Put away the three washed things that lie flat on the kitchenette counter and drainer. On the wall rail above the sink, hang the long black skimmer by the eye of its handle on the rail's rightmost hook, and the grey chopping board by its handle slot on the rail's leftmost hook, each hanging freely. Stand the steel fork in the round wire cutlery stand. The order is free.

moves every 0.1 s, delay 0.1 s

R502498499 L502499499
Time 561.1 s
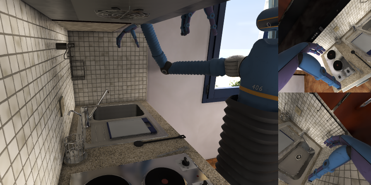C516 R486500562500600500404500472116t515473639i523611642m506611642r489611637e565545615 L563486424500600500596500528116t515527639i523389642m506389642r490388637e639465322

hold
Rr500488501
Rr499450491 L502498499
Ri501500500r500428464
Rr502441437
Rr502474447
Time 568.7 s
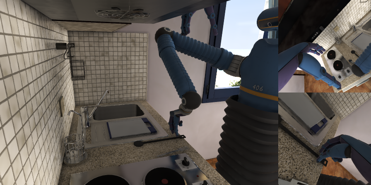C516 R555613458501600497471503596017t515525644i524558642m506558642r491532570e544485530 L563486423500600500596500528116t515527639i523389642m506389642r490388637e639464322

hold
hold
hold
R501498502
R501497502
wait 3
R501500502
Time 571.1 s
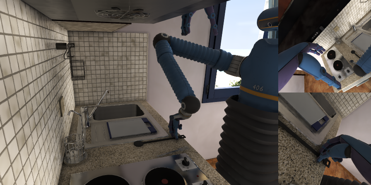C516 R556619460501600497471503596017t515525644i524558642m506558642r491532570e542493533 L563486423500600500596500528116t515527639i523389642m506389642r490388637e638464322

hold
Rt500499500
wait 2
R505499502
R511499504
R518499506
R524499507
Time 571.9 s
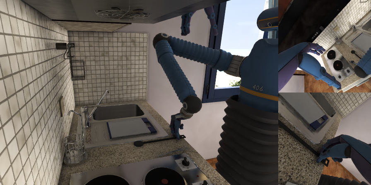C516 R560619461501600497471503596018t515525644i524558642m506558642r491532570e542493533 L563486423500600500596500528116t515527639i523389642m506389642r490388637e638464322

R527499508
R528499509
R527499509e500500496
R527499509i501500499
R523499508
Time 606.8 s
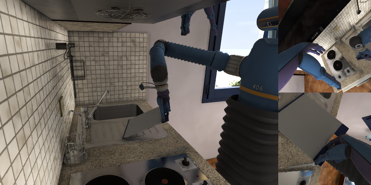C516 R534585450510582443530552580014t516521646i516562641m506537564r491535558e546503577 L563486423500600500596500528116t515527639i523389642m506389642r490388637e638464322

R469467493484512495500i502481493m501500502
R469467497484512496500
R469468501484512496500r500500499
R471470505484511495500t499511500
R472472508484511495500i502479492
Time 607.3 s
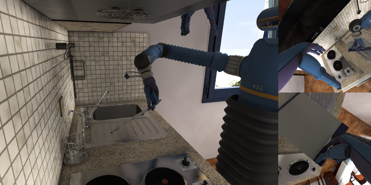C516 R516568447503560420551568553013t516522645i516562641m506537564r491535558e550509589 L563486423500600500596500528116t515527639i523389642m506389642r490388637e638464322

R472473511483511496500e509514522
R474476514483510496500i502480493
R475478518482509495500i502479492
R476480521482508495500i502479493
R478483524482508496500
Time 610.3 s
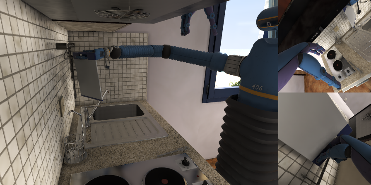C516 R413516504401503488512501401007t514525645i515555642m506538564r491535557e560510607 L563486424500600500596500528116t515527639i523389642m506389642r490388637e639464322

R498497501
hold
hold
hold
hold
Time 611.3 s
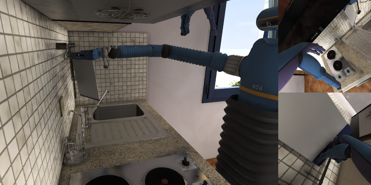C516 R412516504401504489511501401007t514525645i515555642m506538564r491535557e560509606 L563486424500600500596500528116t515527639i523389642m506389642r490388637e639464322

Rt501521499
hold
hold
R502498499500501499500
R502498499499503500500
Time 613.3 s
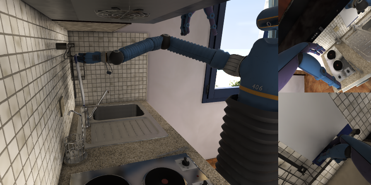C516 R413519507414498550450498414006t514525645i515555642m506538564r491535557e554491588 L563486423500600500596500528116t515527639i523389642m506389642r490388637e639464322

R502497498499504500500
hold
hold
hold
hold
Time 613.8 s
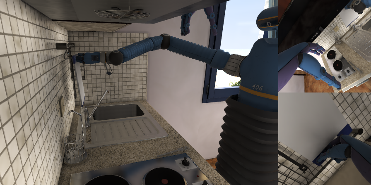C516 R413519507415499553447498415006t514525645i515555642m506538564r491535557e553491586 L563486424500600500596500528116t515527639i523389642m506389642r490388637e639464322

R501497499
R500496499
R498495499499500501500
R497495500
R497496500499500501500
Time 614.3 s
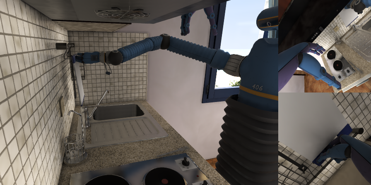C516 R411518507415498553447497415006t514525645i515555642m506538564r491535557e553491585 L563486423500600500596500528116t515527639i523389642m506389642r490388637e639464322

R497496499
R497496498500499501500
R497496498
R497497498499500501500
R496497497499500502500
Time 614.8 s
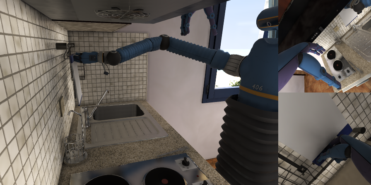C516 R409518507415497553447496415006t514525645i515555642m506538564r491535557e552493584 L563486424500600500596500528116t515527639i523389642m506389642r490388637e639464322

R496498497
R497498498e495502490
R497497499499500501500
R497497498
R498498498
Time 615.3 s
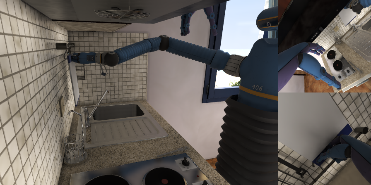C516 R406518506415495553447494415006t514525645i515555642m506538564r491535557e550494581 L563486423500600500596500528116t515527639i523389642m506389642r490388637e639464322

R500498498
R501498497
R502498496
R503499495
R503500495
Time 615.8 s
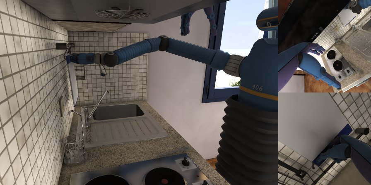C516 R405519505415495553447494415006t514525645i515555642m506538564r491535557e550494580 L563486424500600500596500528116t515527639i523389642m506389642r490388637e639464322

R503500495
R503499496
R503499497
R502499498
R502499499
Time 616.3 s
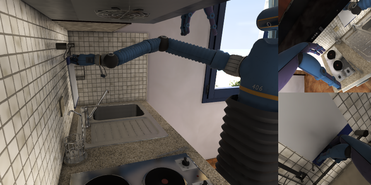C516 R406520503415495553447494415006t514525645i515555642m506538564r491535557e549495580 L563486424500600500596500528116t515527639i523389642m506389642r490388637e639464322

hold
hold
hold
R502499499500500501500t501510500i502489496m500500501
R502500499t499500500i500499500m500500501
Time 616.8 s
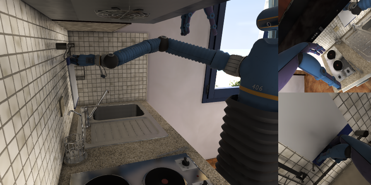C516 R406521503415495553447494415007t514525645i515555642m506538564r491535557e549495580 L563486424500600500596500528116t515527639i523389642m506389642r490388637e639464322

Rt500499500i500501500m501500500
Rm500499500
Rt499500500i500500499
Rt499499500i500501499m500499501r500500501
Rt499495500i500505500m501499502r500499501
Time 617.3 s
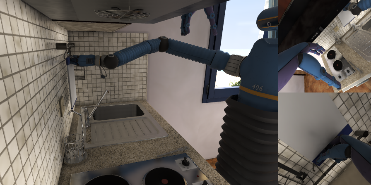C516 R406521504415495553447494415011t515522645i514558642m506538564r491535557e549496580 L563486424500600500596500528116t515527639i523389642m506389642r490388637e638464322

Rt500491500i501510500m501497508r500498506
Rt499493499i501511500m501495510r500496508
Rt499498499i501508500m501498510r500497508
Ri501505500m501497511r500499506
Rt499504500i501502500m501498512r500500504
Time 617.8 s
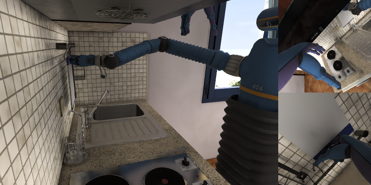C516 R406521504415495553448493415023t516514644i514570642m507534573r491531568e549496580 L563486424500600500596500528116t515527639i523389642m506389642r490388637e638464322

Rt499503500i502500500m500499513
Ri502498500m500501512
Ri502497500m500503510r500500501
Ri501495500m500505508
Ri501494500m500506506
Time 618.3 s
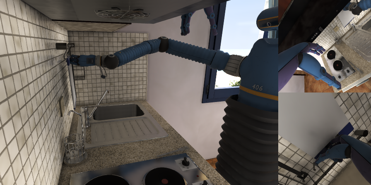C516 R406521504415495552448493415020t516516644i515572642m506531584r491531570e549496580 L563486424500600500596500528116t515527639i523389642m506389642r490388637e638464322

Ri502493500
Ri502492500m500506504
Ri502492499
Ri502491499m500505503
Rm500505503
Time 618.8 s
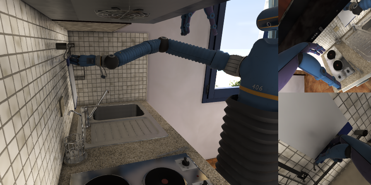C516 R406521504414495552449492414018t516517644i514568642m506533584r491531570e549496581 L563486424500600500596500528116t515527639i523389642m506389642r490388637e639464322

Ri503493499
Rm500505504
Ri503493499m500505504
Ri502493499m501505503
hold
Ri502492499m501505502
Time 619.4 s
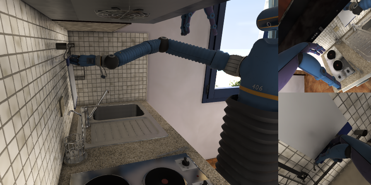C516 R406521504414495551449492414017t516518644i515567642m506533583r491531570e549497581 L563486424500600500596500528116t515527639i523389642m506389642r490388637e639464322

Lr500504501
Lr499528498
Rt498498499m500506502 Li501500500r500569474
Rm500506501 Lr501570445
Ri502493498 Lr502542440
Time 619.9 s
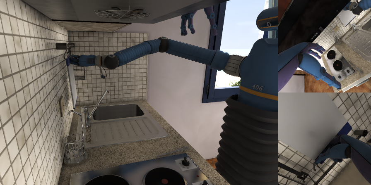C516 R406521504414495551449492414016t517519644i515566642m506534581r491531570e549497581 L563486424500600500596500528116t515527639i524389642m506389642r489446622e639464322

Lr502510463
hold
Lr501500496
Ri502495500
R501498495502501499500i502496500 Lt500497501i500503500m500503500r500500499
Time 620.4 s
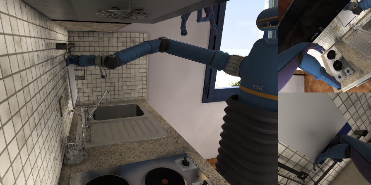C516 R406521504414495551449492414015t517519644i515565642m506535581r491531570e549496581 L563486424500600500596500528116t515527639i524389642m506389642r492469571e639464322

R503498495502498499500 Lt500494502i500507500m500507500
R505498495501495499500 Lt500491502i500509500m500509500
R506498495501492500500m501504502e503500507 Lt500490502i500510500m500510500
R507498494502489500500i502497500e503504510 Lt500490503i500510500m500510500
R507498493502488500500i502498500m501503502e503508512 Lt500491502i500510500m500511500
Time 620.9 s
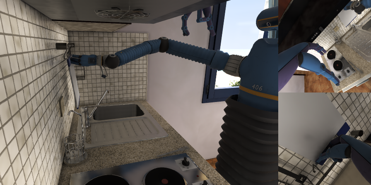C516 R406521503409495540460493409014t517520644i515563642m507535581r491531570e551497586 L563486423500600500596500528097t515515642i524403642m506403642r492469570e639464322

R507499493502488500500i502499500 Lt500489500i500510500m500511500
R508499492502488500500t497495499i501500500 Lt500489499i500510500m500510500
R509499492501489500500t496495498m500502502 L502502498i500511500m500510500
R510498493501489500500i500498499m500502501 L502506498500501500500t500498500i500511500m500510500
R511497496502491501500t495495498 L503514499500503500500t500497497i500511500m500511500
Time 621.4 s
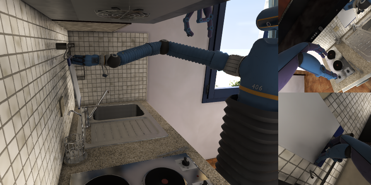C516 R408521500403496522478493403019t517519644i516568643m507536582r491531570e554502594 L563487423500600500596500528068t515504644i524421642m506420642r492469570e639465321

R513498499501492501500i500495498m499499501 L504525500500505500500t500495499i500510500m500511500
R515498500501493501500t495495498 L504535500500507500500t500494500i500510500m500511500
R517497502501494501500t496495498i501491496m499499500 L502542500500509500500t500493501i500510500m500510500e495527487
R520497502501495500500i501487496 L499545499500512500500t500491501i500511500m500510500e495530487
R524498504501496500500i501484495 L495545499500514500500t500490501i500505500m500505500e494533487
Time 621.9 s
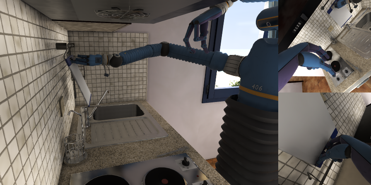C516 R414521500401495514487493401020t514517644i516569642m505535582r491531570e557505601 L563507423501600499599500513041t515493644i524438642m506438642r492469570e637476315

R523497506t500504500i500493498m501499499r500500499e509501514 L489544499501515500500t500489501i500504500m500504500e492535488
R524498503t501499499i499503501r501500500e508496510 L482544499501517499500t500489501i500502500e491537489
R526498498500502501500i499505502 L479544497500518499500t500489500e492536490
R528500495500504500500r500500501 L480544496500518500500t500494501i499504499m500504499r500500499
R529497492501504500500t499497500 L481542496501518500500t500501500i500501500m500501500r499500500
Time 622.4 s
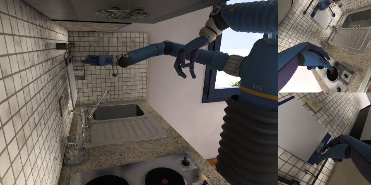C516 R427522501401495515486493401016t516519644i515566642m506535582r492531571e562501607 L553532423502600499598498481019t515477645i524443642m506442642r492469570e634494310

R529496490501505500500 L481542497501518500500t499500499i500499500r500500501
R526497490500505500500 L481543498500518501500t500497500i500501500m500501500r500500501e492532497
R521497490500504500500 L481543498500518501500t501482500i499508497m500507497r500499497e492530499
R515499492500503500500 L480543498500518500500t500499500i500499500m500499500r500500499e491531500
R510499493500502500500 L480544498501518500500t499503499r500500501e490533502
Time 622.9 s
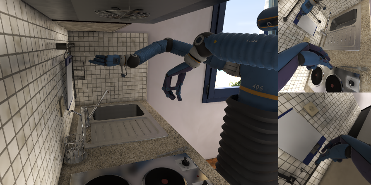C516 R439521497403495522478494403018t516517644i515566642m506534582r491531571e564497607 L542556422502600498586497449006t516468645i523447640m506447640r491468569e629511308

R506498496500502500500 L480545498501518500500e490531503
L480544498500518500500t500502500e488532505
L480542498500518500500e486532508
R502497499t499500499 L481542498500518500500e488530507
L482543498500518500500e486530510
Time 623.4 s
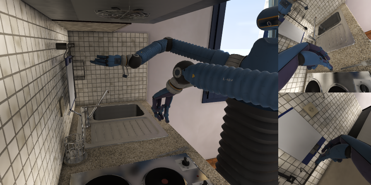C516 R440521496403495524477494403018t516517644i515566642m506534582r491531571e563496607 L531580421502600497564497423018t515475645i524442642m506442642r491468571e624526311

L482543497500517500500e485531512
L483538497500515500500
L488535499500512500500
L493533499500508500500
L497528499500504501500
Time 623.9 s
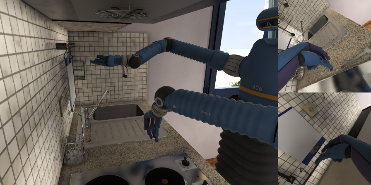C516 R440521496403495524477494403016t516519644i515566642m506535582r491531571e563496607 L522602420502600497543496410018t515475645i524442642m506442642r491468571e618541316

Rt499497499 L500525499e498514504
L501521499e498509503
L501517499
L501512499
L501505499
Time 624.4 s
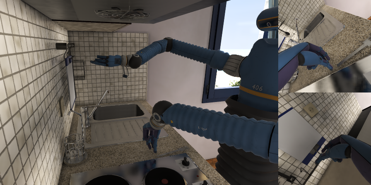C516 R440521496403495524477494403016t516519644i515566642m506535582r491531571e564496607 L522613420501600497542496409018t515475645i524442642m506442642r491468571e618546317

L501501499
hold
hold
hold
hold
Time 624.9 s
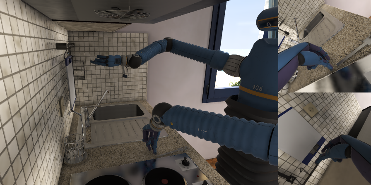C516 R440521496403495524477494403016t516519644i515566642m506535582r491531571e563496607 L522614420501600497542496409018t515475645i524442642m506442642r491468571e618546317

L502498500
L503497499
hold
hold
hold
L501504501
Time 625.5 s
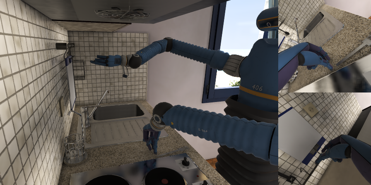C516 R440521496403495524477494403016t516519644i515566642m506535582r491531571e563496607 L522613420501600497542496409018t515475645i524442642m506442642r491468571e618546317

L502509502500501500500
L503511501
L503509500
L506505501
L509500503
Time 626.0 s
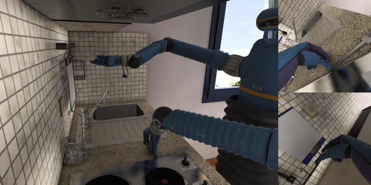C516 R440521496403495524477494403016t516519644i515566642m506535582r491531571e563496607 L523619421501600497541496409018t515475645i524442642m506442642r491468571e618549317

L514498505
L518498507e502498498
L521498508
L521498508
L522499508
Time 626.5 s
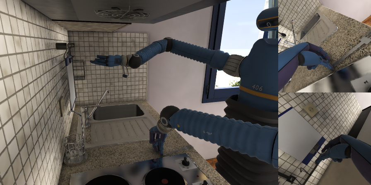C516 R440521496403495524477494403016t516519644i515566642m506535582r491531571e563496607 L532618425501600496541496409018t515475645i524442642m506442642r491468571e620548315

L522499509
L522499508
Rm500500501 L521499508e503498497
Rm500500501 L517498506
Rm499500500 L514497505
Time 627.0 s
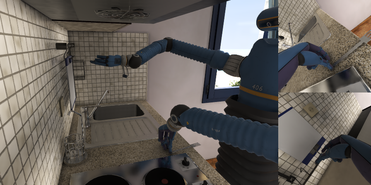C516 R440521496403495524477494403016t516519644i515566642m506535582r491531571e563496607 L542618430501600496541496409018t515475645i524442642m506442642r491468571e623547313

Rm500500499 L509496503
L507493502
L511489504
L520487506
L534490509
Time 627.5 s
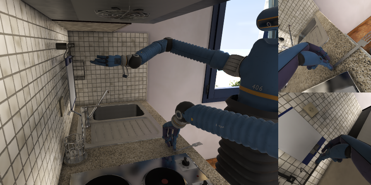C516 R440521496403495524477494403017t516519644i515566642m506535582r491531571e563496607 L549615432501600497541496409018t515475645i524442642m506442642r491468571e624546312

L544496512e509500493
L548499513e509501493
L547498513e507503496
L546499512e507505496
L542499511e506506497
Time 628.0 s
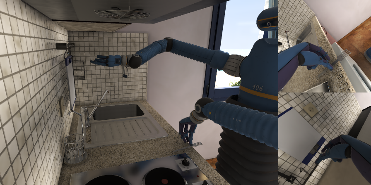C516 R440521496403495524477494403017t516519644i515566642m506535582r491531571e563496607 L573614439501600496541496409018t515475645i524442642m506442642r491468571e629546308

L527499507e503505499
L511499503e500502500
L503499500
hold
hold
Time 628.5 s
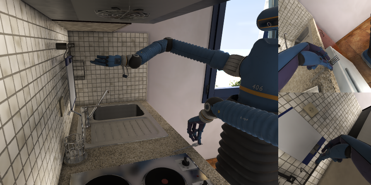C516 R440521496403495524477494403017t516519644i515566642m506535582r491531571e563496607 L579614441501600496541496409018t515475645i524442642m506442642r491468571e630547308

hold
L501500500t500502500i500498500m500497500
L501501501500499500500t500506500i500494500m500494500
L501502503t500509500i500491500m500491500
L500503503500498500500t500508500
L500504502
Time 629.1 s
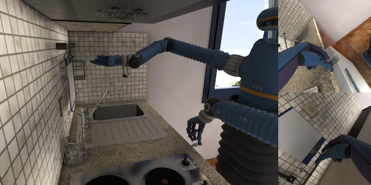C516 R440521496403495524477494403017t516519644i515566642m506535582r491531571e563496607 L579615442502600496542496409033t515482645i524434642m506434642r491468571e629549309

L501505501
L501506501
L501506500
L501506499
L501505499
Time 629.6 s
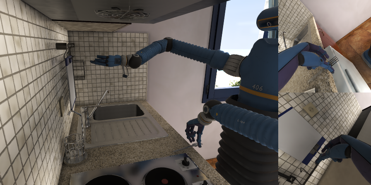C516 R440521496403495524477494403017t516519644i515566642m506535582r491531571e563496607 L579619443502600496543496410038t515485645i524432642m506433642r491468571e629551309

hold
Rt499498500m501499499
hold
L502499499
Rt499499499
hold
Lt500499500i500501500m500502500
Lt500496500i500505500m500505500
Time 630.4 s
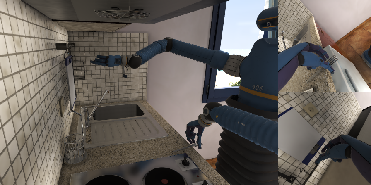C516 R440521496403495524477494403016t517519644i515566642m507534581r491531571e563496607 L579620443502600496543496410038t515485645i524433642m506433642r491468571e629552309

hold
Lt500496500i500505500m500505500
Lt500496500i500505500m500505500
Rm499500500 Lt500496500i500505500m500505500
Lt500500499i500505500m500502500
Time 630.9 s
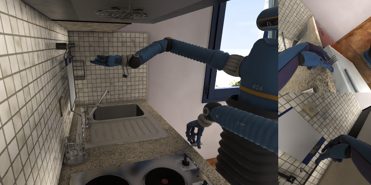C516 R440521496403495524477494403016t517519644i515566642m507534581r491531571e563496607 L579620443502600496543496410025t515480645i524440642m506440642r491468571e629552309

Lt500497500i500501499m500501499
Lt501489500i499504498m500504497r500500497
Lt501481500i498507497m500508496r500500496
Lt501480500i498508497m500509497
Li499510497m500510497r500499496
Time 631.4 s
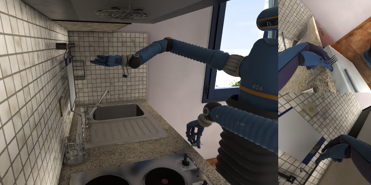C516 R440521496403495524477494403016t516519644i515566642m506535582r491531571e563496607 L579620443502600496543496410022t515477644i523441642m506441641r491468567e629552309

hold
Rt499497500m501500499 Lr500499496
Lt501481500r500499497
hold
Lr500499497
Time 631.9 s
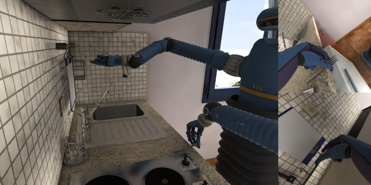C516 R440521496403495524477494403018t516517644i515566642m506534581r491531571e563496607 L579620443502600496543496410021t515477645i524442642m507442642r491467562e629552309

L501498500
L501496500r500499497
L501492499
L498486498501499500500r500498498
L494480496502499500500
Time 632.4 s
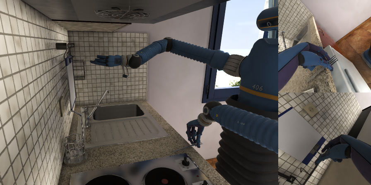C516 R440521496403495524477494403018t516517645i515566642m506534581r491531571e563496607 L579618443502600497543496410021t514477645i524442642m507441642r491465558e629550309

L485475491503498499500
L475473486505497498500e505483494
L464472481507495497500e507486493
L457472478509493496500e508494494
L452473476512491496500e508500495
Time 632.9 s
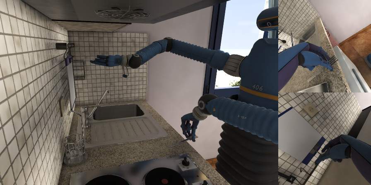C516 R440521496403495524477494403018t516517645i515566642m506534581r491531571e563496607 L566605437505600506549503413021t514477645i524442642m507441642r491464557e633544306

L450473476513489496500t503481499e506504497
L449475476514486495500e504506498
L449474477515484495500e502508500
L449476478517483494500e499510502
L449476479518482494500
